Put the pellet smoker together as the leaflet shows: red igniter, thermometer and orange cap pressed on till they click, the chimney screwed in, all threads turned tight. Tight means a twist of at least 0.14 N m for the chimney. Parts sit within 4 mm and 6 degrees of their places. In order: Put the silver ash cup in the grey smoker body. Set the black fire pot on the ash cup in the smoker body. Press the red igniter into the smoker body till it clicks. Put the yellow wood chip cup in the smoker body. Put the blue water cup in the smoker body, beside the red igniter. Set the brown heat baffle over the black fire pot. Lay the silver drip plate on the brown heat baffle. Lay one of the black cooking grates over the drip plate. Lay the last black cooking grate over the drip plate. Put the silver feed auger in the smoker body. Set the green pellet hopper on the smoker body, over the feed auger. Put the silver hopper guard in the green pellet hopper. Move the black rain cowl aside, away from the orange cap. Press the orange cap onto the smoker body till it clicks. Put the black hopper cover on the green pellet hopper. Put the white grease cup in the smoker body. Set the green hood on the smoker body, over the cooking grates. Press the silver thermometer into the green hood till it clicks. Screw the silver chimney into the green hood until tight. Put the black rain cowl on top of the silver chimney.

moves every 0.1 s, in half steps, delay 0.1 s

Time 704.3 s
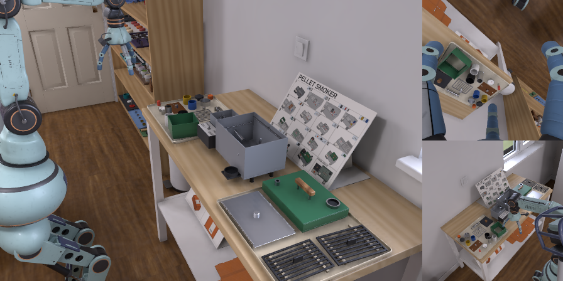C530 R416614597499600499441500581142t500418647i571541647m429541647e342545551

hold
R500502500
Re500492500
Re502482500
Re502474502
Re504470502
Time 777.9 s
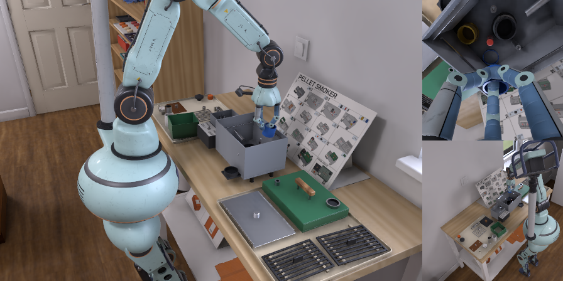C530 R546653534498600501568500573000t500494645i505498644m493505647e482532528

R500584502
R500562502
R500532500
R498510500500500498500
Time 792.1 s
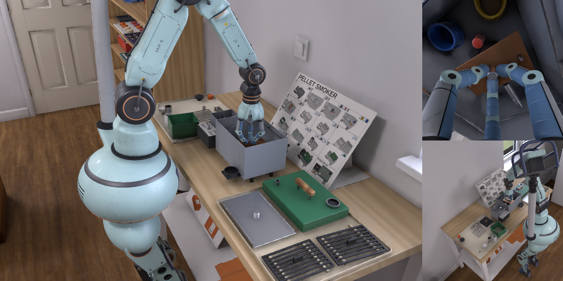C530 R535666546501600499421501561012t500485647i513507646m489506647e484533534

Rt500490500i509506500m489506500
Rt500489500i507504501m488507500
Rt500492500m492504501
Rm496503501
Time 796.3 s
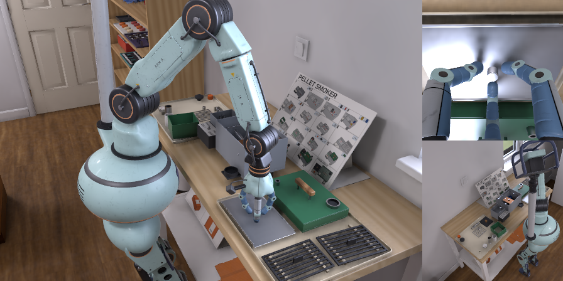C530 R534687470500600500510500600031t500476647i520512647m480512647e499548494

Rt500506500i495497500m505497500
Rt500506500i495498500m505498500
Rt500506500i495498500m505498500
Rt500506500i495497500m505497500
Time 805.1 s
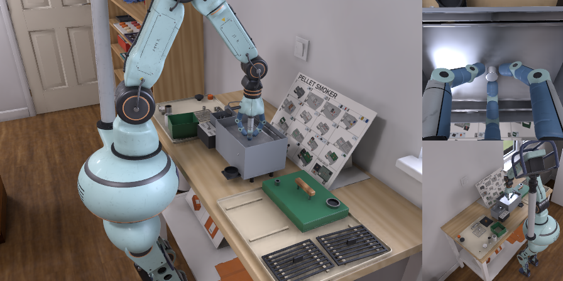C530 R535661546498600501510500599032t500476647i521512647m480512647e480532532

Rt500498500i501500500m498502500
R500498500i498498500
R500476500
R501450496t500501500i498499500m501499500
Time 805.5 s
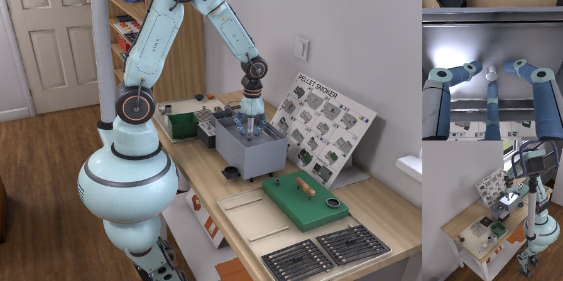C530 R535660546498600501510500599036t500474647i523513647m477513647e480531532

R504434475500504500500
R510430448500508500500i498499499
R515456417498510500500t500505498i493496497m506496497
R519486395498510500500t500501499i498499499m501499499
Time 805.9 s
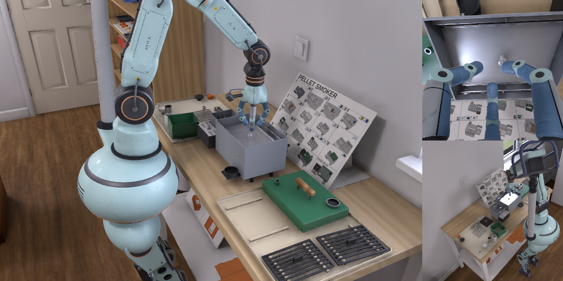C530 R536646538499600501514499599033t500475647i521512647m478512647e471528528

R522506389498512500500t500505499i494497498m506497498
R522516385498514500500t500508497i491495496m509495496
R522520387498514500500t500511496i487493494m513493494
R522522387498514500500t500497501i505503502m497502502
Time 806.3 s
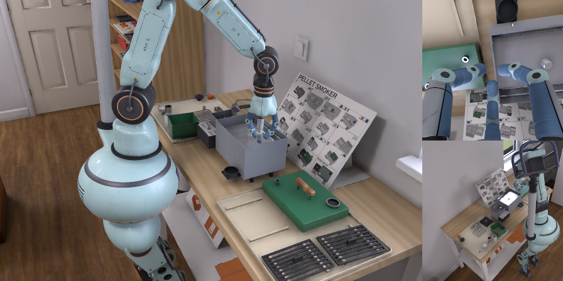C530 R541647514499600501523499597016t500483644i513507644m486508643e474528522

R522524387498516500500t500493503i509505504
R522524385498516498500
R522524385498516498500
R520522387498516500500
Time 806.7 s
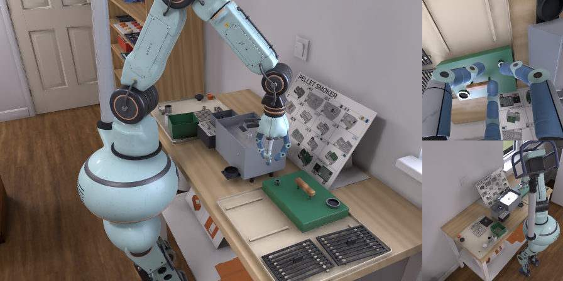C530 R546652489499600501534499594027t500478646i518511646m482511646e483532513

R522522387498516500500
R522524387498514498500
R522524387498514498500
R522522387498514498500
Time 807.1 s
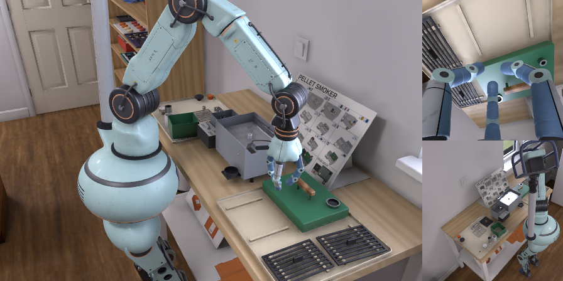C530 R551657462499600502546499589028t500478646i519511646m481511646e492541497

R522522385498514498500
R522524387498514500500
R522524389498512500500
R521522393498510498500
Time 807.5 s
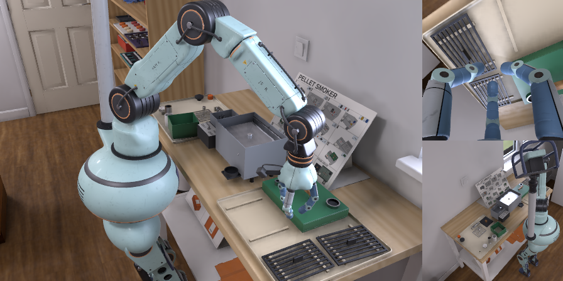C530 R555661440499600502553499585028t500478646i519511646m481511646e497549487

R516518410498508498500
R511514433498506498500
R508508464
hold
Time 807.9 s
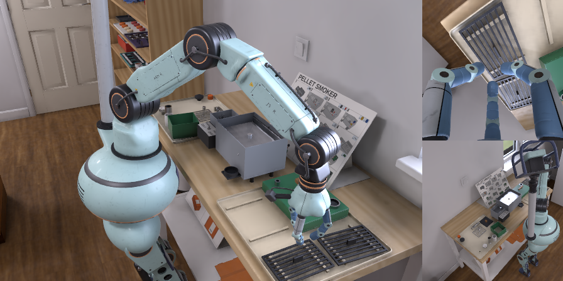C530 R558665422500600501558499582028t500478646i519511646m481511646e501561474

R500500500
hold
hold
hold
R501524506
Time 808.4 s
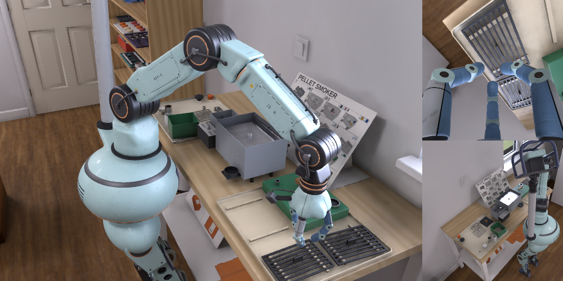C530 R558665422500600500558500582028t500478646i519511646m481511646e501561474

R498548511500502500500
R496572515
R497584517
R498576512
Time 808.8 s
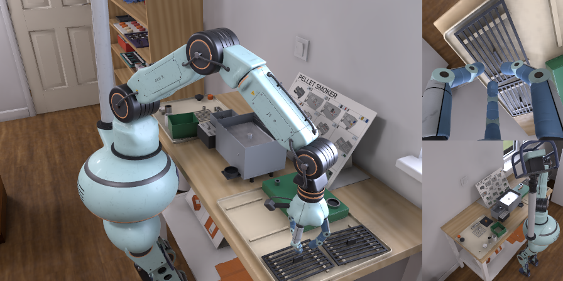C530 R558677425500600501559500581028t500478646i519511646m481511646e505566473

R499556504
R498532500
hold
hold
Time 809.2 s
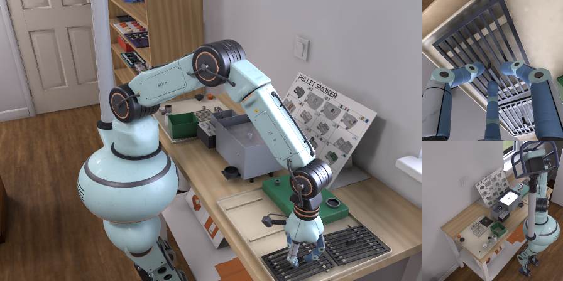C530 R557687426500600501558500581028t500478646i519511646m481511646e506570471

hold
hold
hold
R500500498
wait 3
Rt500505500i496498500m504498500
hold
Rt500505500i496498500m504498500
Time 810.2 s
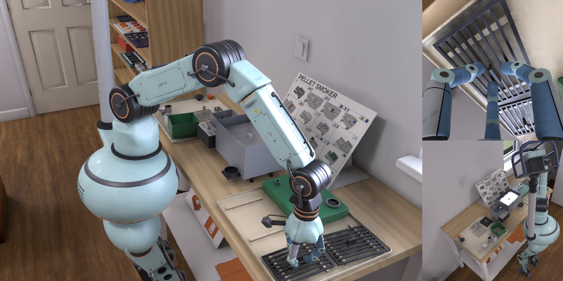C530 R557687425500600500559500581025t500480647i518510647m482510647e506570471

Rt500505500i496498500m504497500
Rt500505500i496498500m504497500
Rt500505500i496497500m504497500
Rt500505500i496497500m504498500
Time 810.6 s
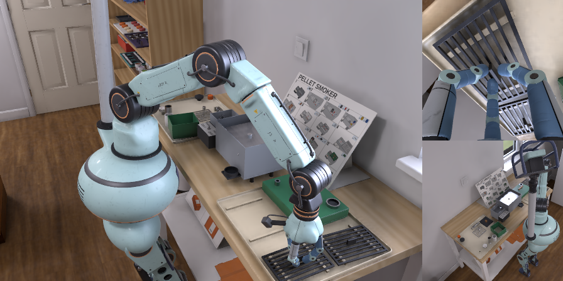C530 R557687425500600500559500581015t500485647i514508647m486508647e506570471

Rt500505500i496497500m504498500
Rt500505500i499500500m505498500
Rt500506500m505497500
Rt500507499i500500499m500500499
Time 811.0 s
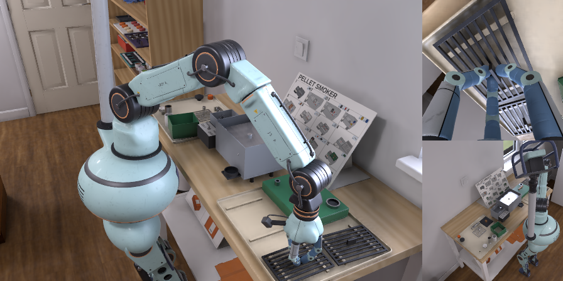C530 R557687425500600500558500581008t500489647i512507648m490505647e506570471

Rt500509495i487492493m511494493
Rt500516489i476486485m520489485
Rt500521484i469481476m527484478
R500494500t500516490i476486484m519489486
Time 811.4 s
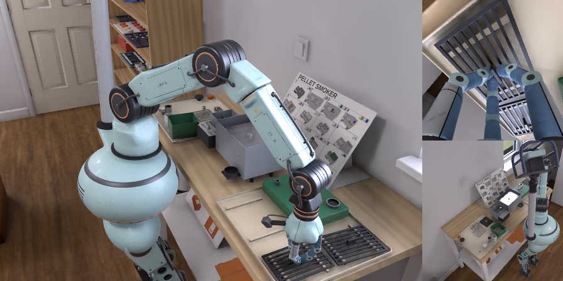C530 R557687425500600500558500581001t500494646i511507647m494503645e506570471

R500484500t500514491i478487485m517491487
R499466508
R498446523
R494434548t500517489i476485483m520490485
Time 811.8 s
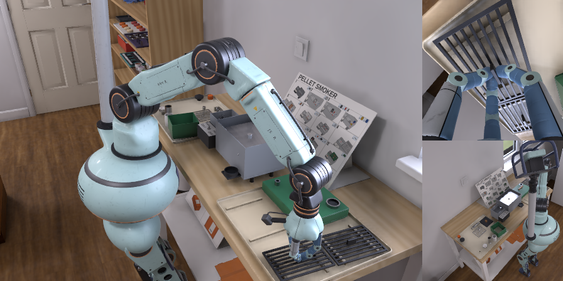C530 R557683426500600500559500581001t500493646i511507647m494502645e505568473

R488432577t500519488i474483480m522488483
R486440598500500502500t500521486i471482477m525487480
R483448608
R484454612
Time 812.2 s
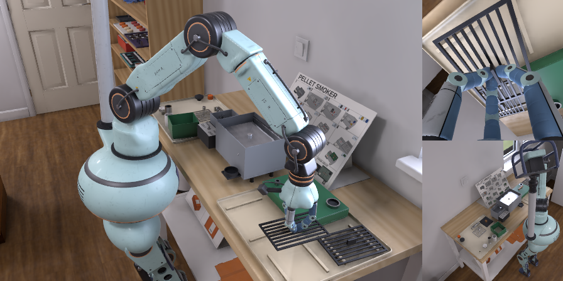C530 R555670441500600500559500581001t500493646i510507647m494502645e501554484

R482456614
R482458614
R483456616
R484456614
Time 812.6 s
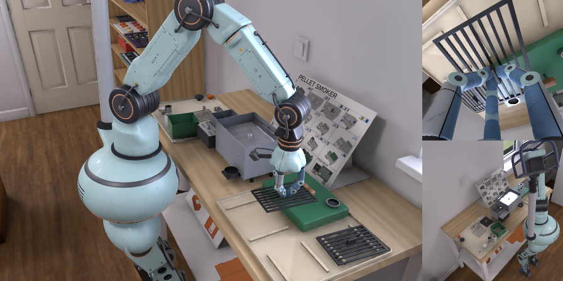C530 R551660466500600500559501581001t500493646i510507647m494502645e493541499

R484456614
R484458614
R483458616
R482460612
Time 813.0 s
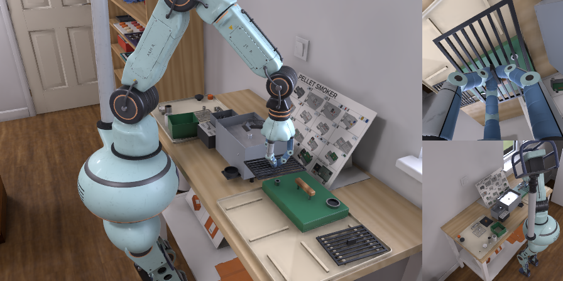C530 R548651490500600499559501581001t500493646i510507647m494502645e484533512

R485466606
R489476591
R489492571
R493500544
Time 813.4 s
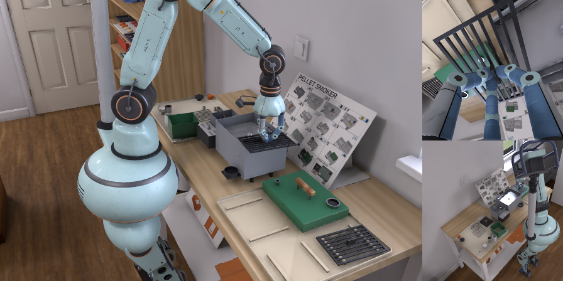C530 R544644513500600499559501581001t500493646i510507647m494502645e475529521

hold
R501500504
hold
hold
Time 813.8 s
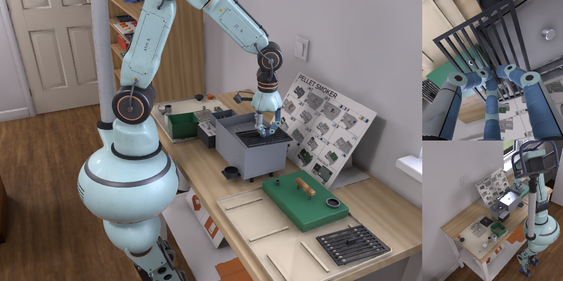C530 R544644518499600500559501581001t500493646i510507647m494502645e475529523

R497502517502496502500
R492506538504492501500
R490510552504488499500
R489514558506486499500
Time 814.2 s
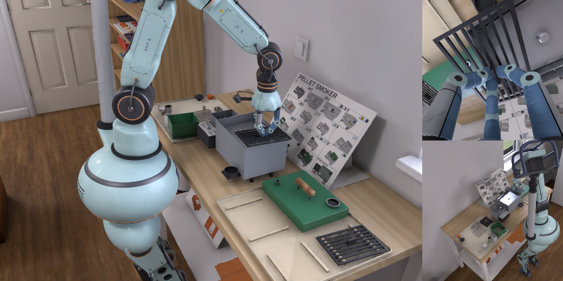C530 R543645522499600501556500583001t500493646i510507647m494502645e475529523

R491516546506490499500
R494518525
R498518511502498500500
R499516504
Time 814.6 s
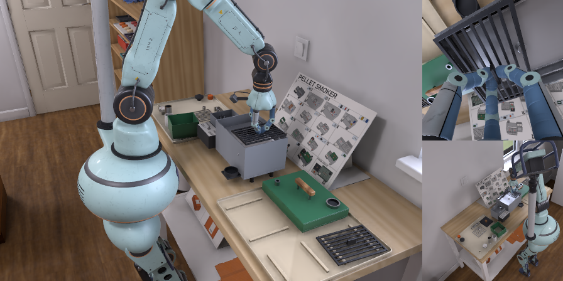C530 R541650532499600504550497587001t500493646i510507647m494502645e476529526

R500512500
R501510496
R501510496
R500512500
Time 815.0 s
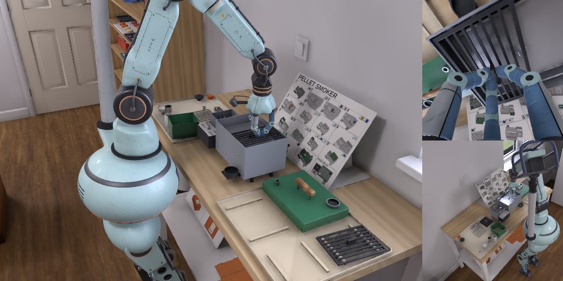C530 R541653532499600504550497587001t500493646i510507647m494502645e478530526

R500510502
R500504500
hold
R498500500
hold
